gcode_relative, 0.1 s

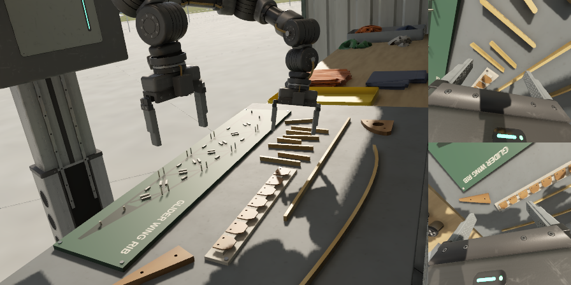R 526 39 256, 0 0 -100, 0 100 0, 110. L 457 498 93, 0 -29 -96, 75 64 -19, 110. Base. Camera 1123 -373 498, -72 60 -36, 67 73 -13

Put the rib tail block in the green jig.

T2 G91 G1 X10.7 Y4.5 Z3.5 A2.0 B-0.4 C-3.3 S110.0
